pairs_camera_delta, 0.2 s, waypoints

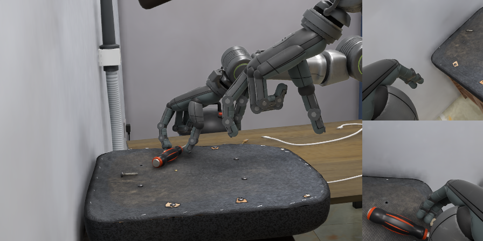R -8 60 1482, -19 98 0, -87 -17 46, 41, tips 18 26 148, 28 85 149, 7 86 149, -12 48 79, -25 46 71. L 153 8 974, 5 97 23, 99 -1 -16, 114, tips 18 13 147, 28 -124 148, 8 -124 149, -12 -47 79, -26 -46 71. Camera 672, -4 -97 -23

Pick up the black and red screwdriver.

R: position x=+1 y=+6 z=+2 grip=+1 thumb thumb_x=+0 thumb_y=+0 thumb_z=+0 index index_x=+0 index_y=+0 index_z=+0 middle middle_x=+0 middle_y=+0 middle_z=-1 ring ring_x=+0 ring_y=+1 ring_z=+0 little little_x=+0 little_y=+0 little_z=+0 | L: rotation rx=+0.0 ry=+0.0 rz=+0.1 thumb thumb_x=+0 thumb_y=+0 thumb_z=+0 index index_x=+0 index_y=+0 index_z=+0 middle middle_x=+0 middle_y=+0 middle_z=+0 ring ring_x=+0 ring_y=+0 ring_z=+1 little little_x=+1 little_y=-1 little_z=+0
